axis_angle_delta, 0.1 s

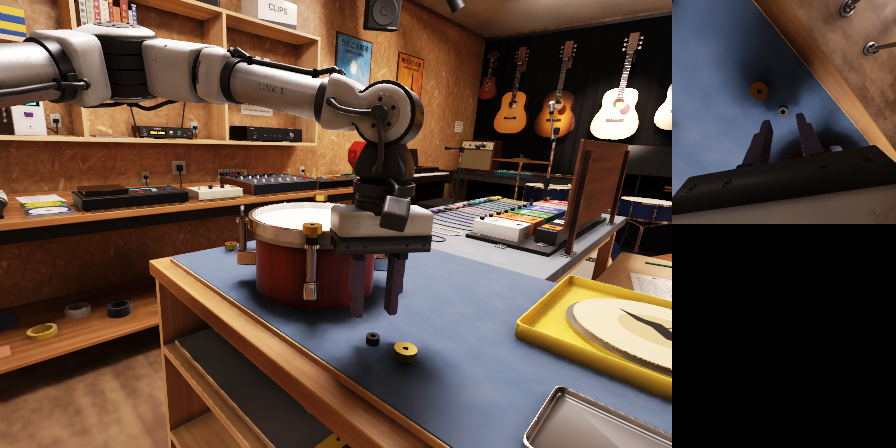R 724 -186 64, 0 0 -100, -85 53 0, 33. Base. Camera 394 -431 263, 70 67 -24, 70 -71 5

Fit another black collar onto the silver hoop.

position: -0.2 -0.2 -0.8; rotation: -0.10 0.01 0.99 4.8
base: 0.0 0.0 0.0
